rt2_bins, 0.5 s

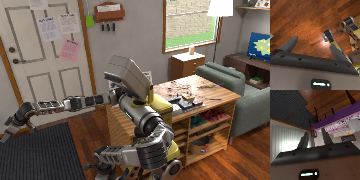R 713 -214 349, 67 -25 -70, 35 94 0, 44. L 329 191 170, 0 0 -100, -72 -70 0, 110. Base. Camera 473 818 990, -40 -80 -45, -88 47 -5

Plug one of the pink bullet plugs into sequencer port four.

0 128 127 129 128 128 128 154 129 127 128 128 128 128 0 109 127 143
